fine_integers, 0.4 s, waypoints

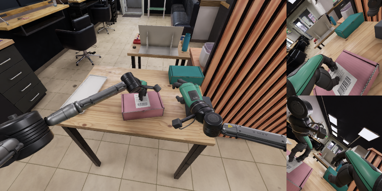R 512 -154 181, 72 13 -69, 66 17 73, 32, tips 14 23 124, 24 70 125, 6 70 125, -10 40 66, -21 39 59. L 578 3 85, 6 -2 -100, -97 24 -6, 22, tips 15 -30 123, 24 -67 125, 6 -68 125, -10 -40 66, -22 -39 60. Base. Head 0 43. Camera 100 0 577, 70 0 -71, 0 -100 0
51203,-15430,18095,15438,19458,8052,3163,1441,2334,12394,2408,6972,12540,607,7021,12516,-976,4002,6564,-2121,3872,5943,57751,336,8467,-19119,24517,-823,2234,1496,-3003,12299,2387,-6681,12539,615,-6795,12496,-981,-4033,6604,-2154,-3914,5974,0,0,0,-19,7507

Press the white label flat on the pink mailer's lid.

51254,-15339,18047,15443,19504,8048,3131,1454,2319,12396,2406,6846,12472,585,6852,12516,-980,4010,6579,-2096,3871,5944,57630,438,7836,-19068,24578,-695,4138,1507,-1436,12527,2387,-6981,12541,618,-7121,12506,-985,-4052,6635,-2142,-3918,5914,-40,7,1,-21,7507
